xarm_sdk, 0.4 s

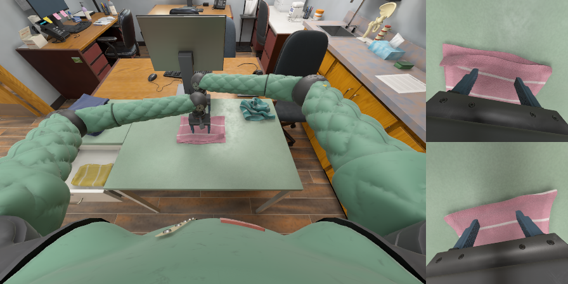R 824 70 873, 0 0 -100, -1 -100 0, 80. L 664 70 873, 0 0 -100, 1 100 0, 80. Base. Head 0 54. Camera 139 2 1511, 57 0 -82, 0 -100 0
right.set_servo_cartesian([823.7, 70.2, 872.6, 179.9, 0.1, -0.7])
right.set_gripper_position(617)
left.set_servo_cartesian([663.6, 69.8, 872.8, -179.9, 0.0, 179.5])
left.set_gripper_position(615)
base.move(0.0, 0.0, 0.0)
head.move(-0.1, 54.3)

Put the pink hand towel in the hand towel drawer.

right.set_servo_cartesian([823.4, 70.7, 837.0, 180.3, -0.2, -0.6])
right.set_gripper_position(594)
left.set_servo_cartesian([664.0, 71.9, 837.1, -179.8, 0.4, 179.5])
left.set_gripper_position(592)
